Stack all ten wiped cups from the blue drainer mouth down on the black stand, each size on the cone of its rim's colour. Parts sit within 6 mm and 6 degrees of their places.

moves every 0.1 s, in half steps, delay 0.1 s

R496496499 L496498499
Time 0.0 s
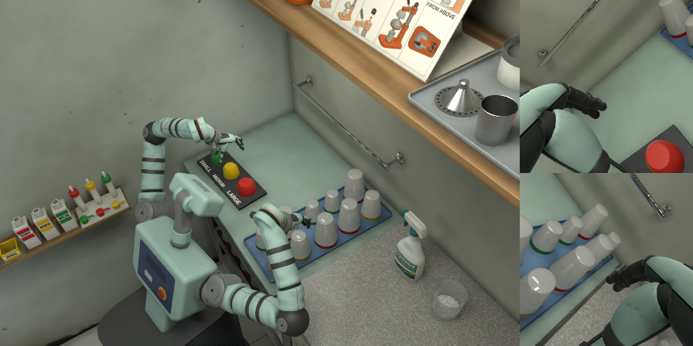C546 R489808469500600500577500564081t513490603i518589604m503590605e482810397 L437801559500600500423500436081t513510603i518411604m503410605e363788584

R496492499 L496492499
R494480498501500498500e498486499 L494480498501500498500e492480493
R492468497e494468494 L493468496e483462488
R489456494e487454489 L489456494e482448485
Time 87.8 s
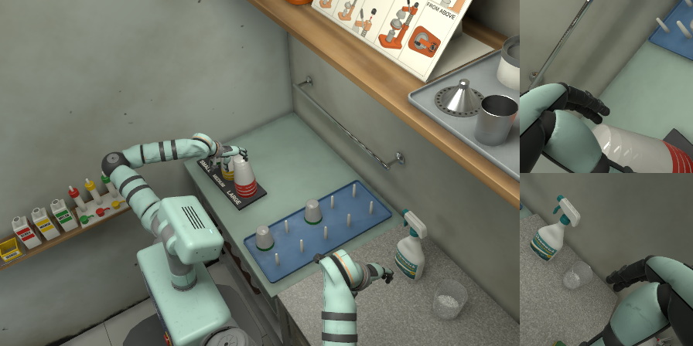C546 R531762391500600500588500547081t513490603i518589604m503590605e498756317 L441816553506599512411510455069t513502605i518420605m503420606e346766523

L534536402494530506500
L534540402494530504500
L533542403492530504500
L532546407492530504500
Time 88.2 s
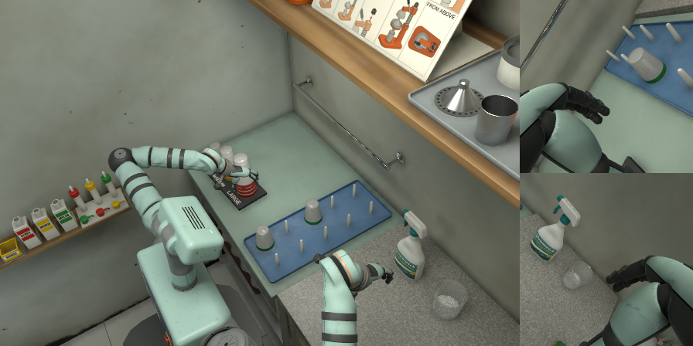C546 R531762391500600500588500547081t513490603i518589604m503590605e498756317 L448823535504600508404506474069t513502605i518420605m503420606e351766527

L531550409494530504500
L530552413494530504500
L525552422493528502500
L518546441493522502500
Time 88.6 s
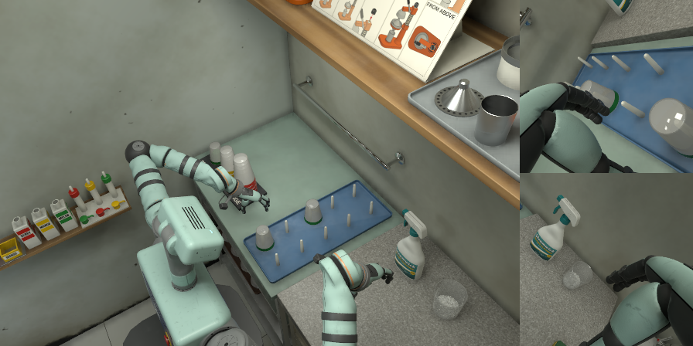C546 R531762391500600500588500547081t513490603i518589604m503590605e498756317 L456836513501600502400501499069t513502605i518420605m503420606e369767536

L512536460496516501500
L505520480498510499500e529502508
hold
hold
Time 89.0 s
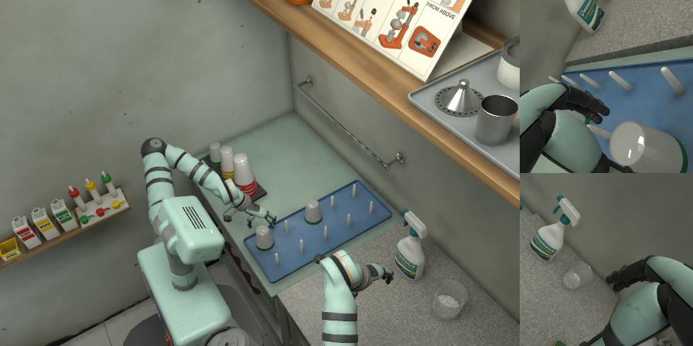C546 R531762391500600500588500547081t513490603i518589604m503590605e498756317 L459843505500600500400500509069t513502605i518420605m503420606e375769538

hold
hold
hold
hold
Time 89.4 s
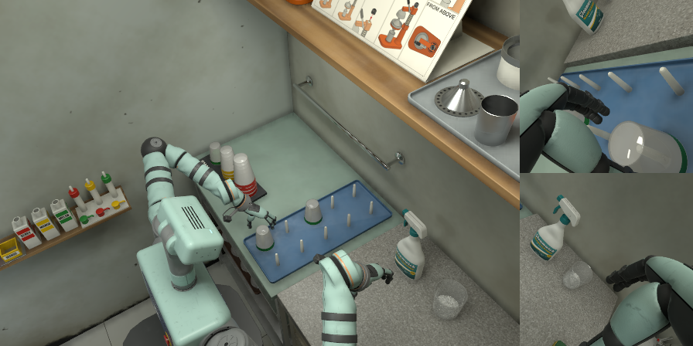C546 R531762391500600500588500547081t513490603i518589604m503590605e498756317 L459843505500600500400500510069t513502605i518420605m503420606e375768538

L499498502
hold
hold
hold
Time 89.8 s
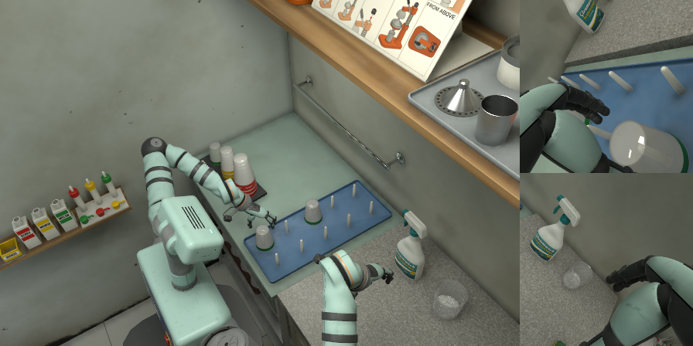C546 R531762391500600500588500547081t513490603i518589604m503590605e498756317 L459843506500600499400501510069t513502605i518420605m503420606e375768538

L499524497t500495500i500505500m500505500
L500546494t500489500i500510500m500511500
L499542496t499489500i500511500m500512500
L499526497t499489500i500511500m500512500
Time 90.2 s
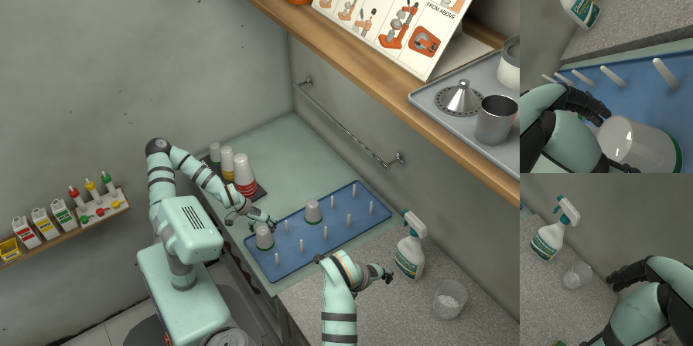C546 R531762391500600500588500547081t513490603i518589604m503590605e498756317 L459850505500600500400500510056t513495605i518427606m503427606e378771540

L498510499t500491500i500506500m500505500
L496502499t500498500i500501500m500500499
Lt501492500i500503500m500501499
Lt501487499i500507499m500504499
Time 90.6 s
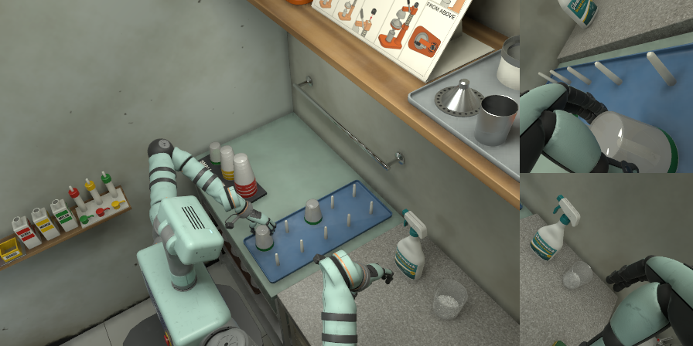C546 R531762390500600500588500547081t513490603i518589604m503590605e498755317 L459852505501600499400501510049t513493605i518430606m503431605e380772540

Lt501486498i500508499
Lt501486498i499509499m500506499
L500496500
L497478503500496500500i499509499
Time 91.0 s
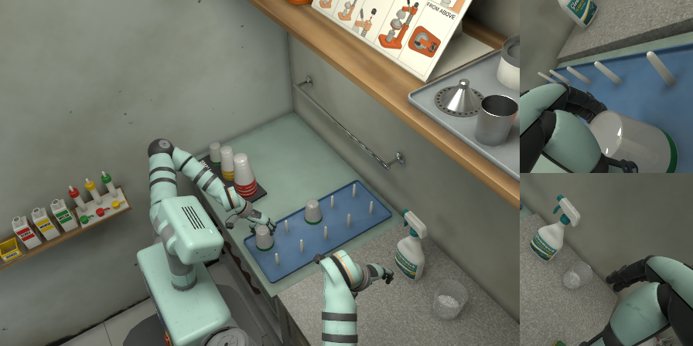C546 R531762391500600500588500547081t513490603i518589604m503590605e498756317 L459852505500600499400501510047t513491604i518431605m503432605e380772540

L496456507500490500500
L494430511500484500500
L490412516502480501500
L485404525500478500500
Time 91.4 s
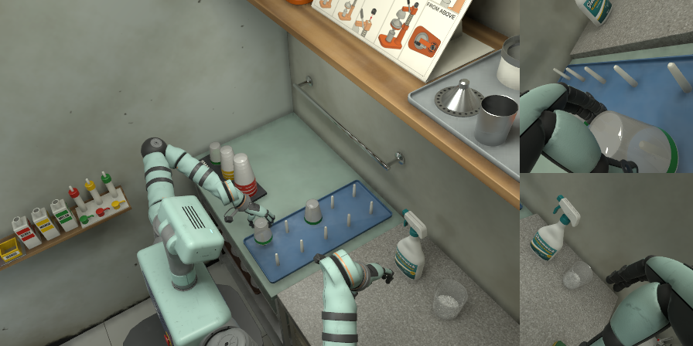C546 R531762391500600500588500547081t513490603i518589604m503590605e498756317 L458841507500600500400500500047t513491604i517431605m503432605e375769538

L483404537500478500500
L479408548500478500500
L474414557500478500500
L472422564500476500500
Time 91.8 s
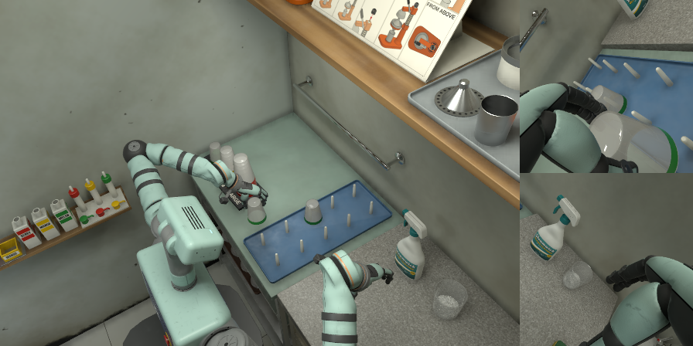C546 R531762391500600500588500547081t513490603i518589604m503590605e498756317 L454819518501600500402501482047t513491604i517431605m503432605e359764531

L469430572500476500500e458510479
L465438577499478502500
L464444581499478502500
L464452587502476501500
